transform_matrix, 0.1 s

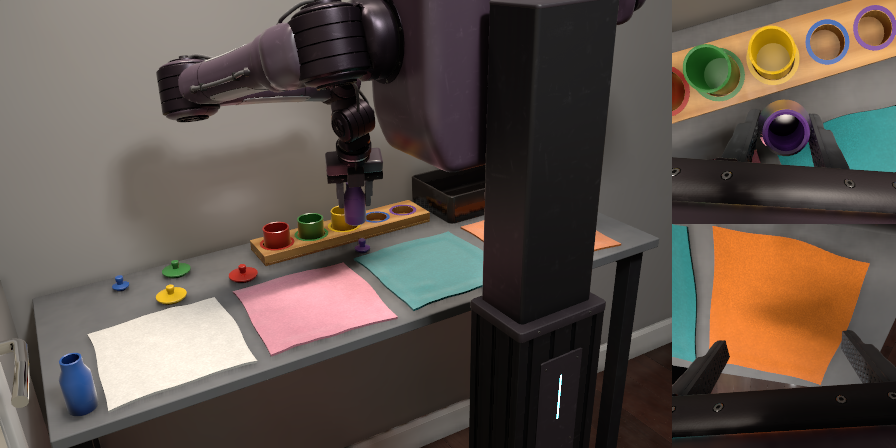R 260 -342 154, 0 5 -100, 22 -97 -5, 110. L 399 32 119, 35 -14 -93, -38 -92 0, 45. Base. Camera -757 625 646, 83 -39 -41, -45 -89 -7
right matrix: 0.975 0.221 0.005 0.260 0.221 -0.974 0.050 -0.342 0.016 -0.048 -0.999 0.154; gripper: 0.110
left matrix: 0.856 -0.384 0.346 0.399 -0.357 -0.923 -0.143 0.032 0.374 -0.002 -0.927 0.119; gripper: 0.045
base: 0.000 0.000 0.000

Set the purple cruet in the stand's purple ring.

left matrix: 0.840 -0.416 0.348 0.405 -0.387 -0.909 -0.154 -0.012 0.380 -0.006 -0.925 0.118; gripper: 0.041
